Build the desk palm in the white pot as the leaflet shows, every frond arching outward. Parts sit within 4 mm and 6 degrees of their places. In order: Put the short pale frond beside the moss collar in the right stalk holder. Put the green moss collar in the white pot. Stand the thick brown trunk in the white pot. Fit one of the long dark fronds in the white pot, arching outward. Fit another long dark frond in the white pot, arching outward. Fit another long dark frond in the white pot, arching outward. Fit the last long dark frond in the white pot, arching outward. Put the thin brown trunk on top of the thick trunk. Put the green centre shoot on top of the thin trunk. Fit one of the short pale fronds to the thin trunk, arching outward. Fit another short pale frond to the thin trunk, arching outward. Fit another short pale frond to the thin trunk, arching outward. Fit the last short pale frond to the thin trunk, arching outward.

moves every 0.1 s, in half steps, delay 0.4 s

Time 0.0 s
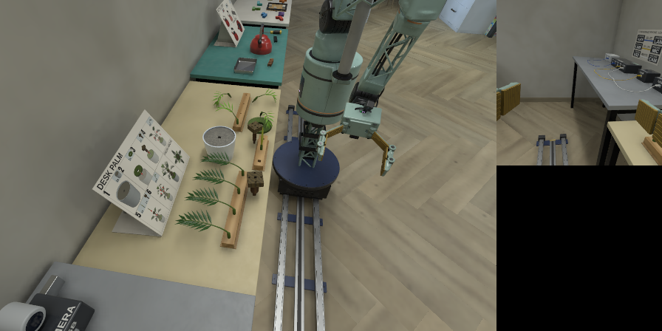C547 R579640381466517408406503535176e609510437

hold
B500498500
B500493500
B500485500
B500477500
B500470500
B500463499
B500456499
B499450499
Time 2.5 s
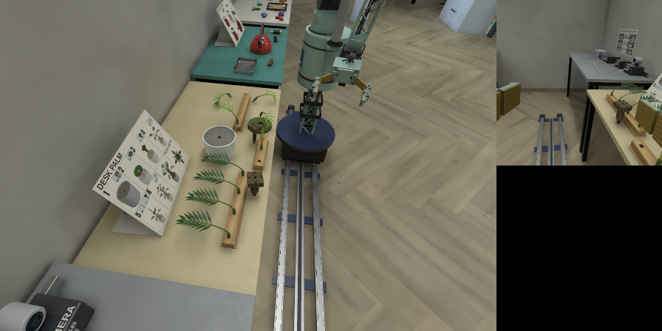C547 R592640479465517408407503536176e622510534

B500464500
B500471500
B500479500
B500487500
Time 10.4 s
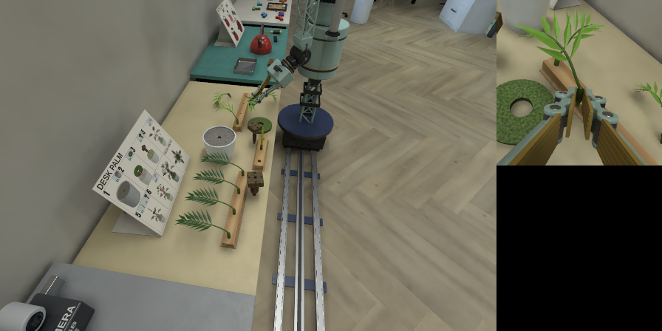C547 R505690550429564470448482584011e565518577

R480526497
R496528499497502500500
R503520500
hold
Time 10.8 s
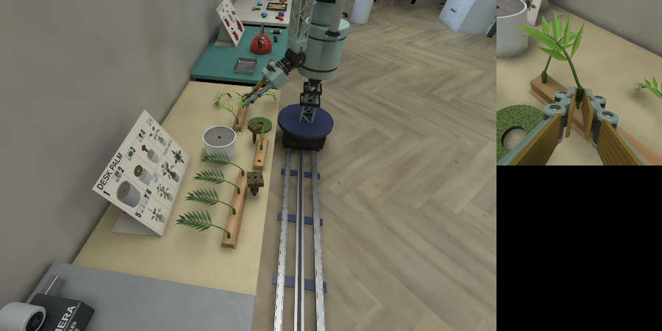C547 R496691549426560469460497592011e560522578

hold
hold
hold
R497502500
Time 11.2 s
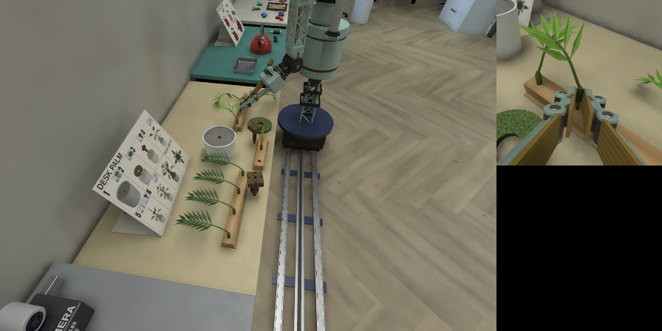C547 R494696549425558469463501593011e558529576

R497504500498502499500
R500508500
R500510500
R500512500
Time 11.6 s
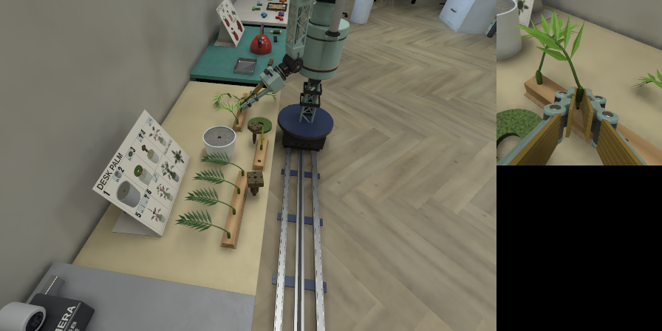C547 R494696549425559469463501593011e558528576

R500512500
R502512501
R500514500
R500514500
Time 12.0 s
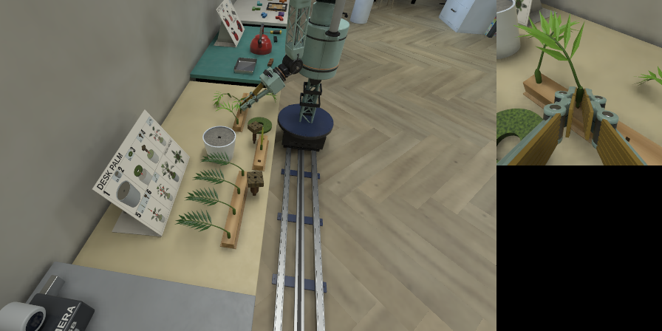C547 R493698549425559469463502593011e557530575

R500510500
hold
R500502500
hold
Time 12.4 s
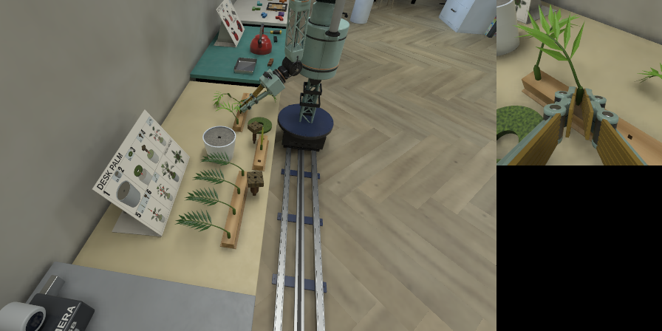C547 R493700549425559469463502593011e557532574

hold
R500500500500500500514
R500500500500500500507
hold
hold
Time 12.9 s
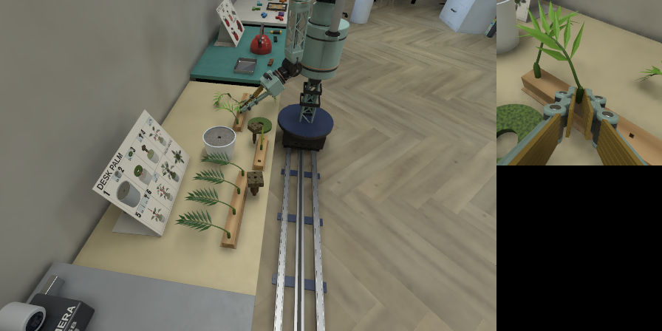C547 R493701549425559469463502593011e556534574

R503498502
R508494503
R518486506
R527478511
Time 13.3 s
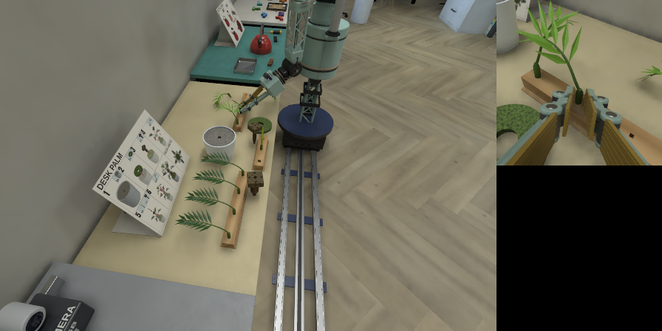C547 R493701549425559469463502593019e556534574

R537472514
R541470516
R536472515
R529478512
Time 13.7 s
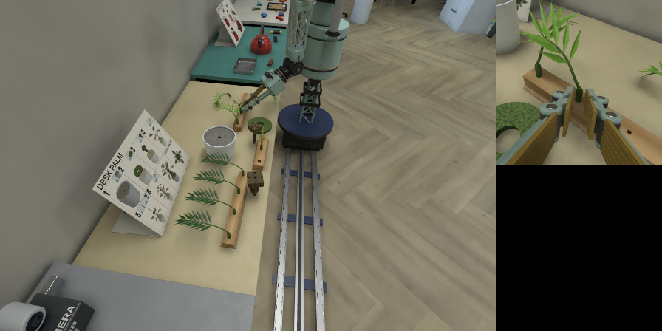C547 R496700550425559469463502593019e558532574

R517488508
hold
R500500500
hold
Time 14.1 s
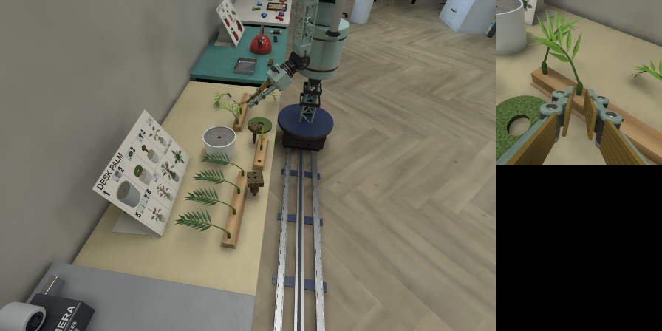C547 R504693553425559469463502593019e564526574

hold
hold
R514506488500498500540
R527514475502494501540
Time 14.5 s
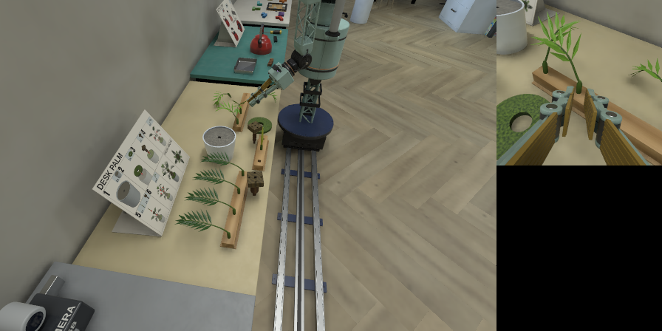C547 R505692553425559469463502593019e566525574

R539520462502488501540
R545524459503482500540
R547524458503476500540
R547524458500474500540
R542524462497476500540
